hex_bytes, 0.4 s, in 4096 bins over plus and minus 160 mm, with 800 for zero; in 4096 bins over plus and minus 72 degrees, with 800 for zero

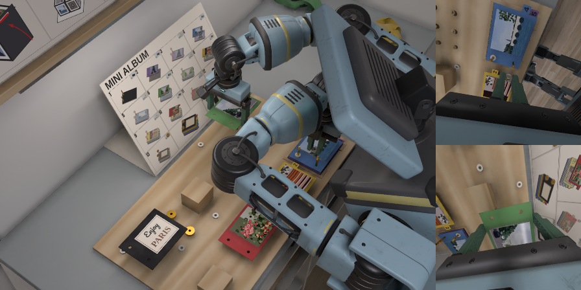R 26 1106 1053, 0 100 1, -82 0 57, 99. L 254 1121 943, -2 100 0, 84 2 -54, 14. Base. Camera 1224, 0 76 65, 100 0 0

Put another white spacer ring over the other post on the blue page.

80080080080080080021B8A586684F7FA7FC83DE82800800800
